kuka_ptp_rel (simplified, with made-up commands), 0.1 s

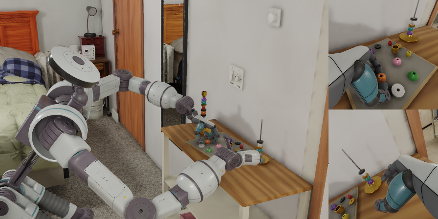R joints 87 38 -41 89 68 -43 61, 941 -106 900, 14 85 -50, 99 -16 -1, 59, tips 22 19 153, 30 98 155, 6 98 154. L joints 127 60 -100 103 77 -37 62, 823 215 829, -2 -50 -87, -100 -4 5, 11, tips 25 -35 133, 26 -79 135, 9 -54 82. Torso joints 288. Base. Camera 370 -1829 1787, 10 93 -34, 99 -10 0

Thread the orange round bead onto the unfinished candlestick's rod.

R: PTP_REL {A1 -0.02, A2 0.04, A3 0.02, A4 0.07, A5 0.00, A6 0.00, A7 0.03}
L: PTP_REL {A1 0.67, A2 0.04, A3 0.62, A4 0.18, A5 0.74, A6 -1.08, A7 -0.24}
L: GRIP(0.0)
L: SET_middle({middle_x 0.0, middle_y -1.1, middle_z -1.6})
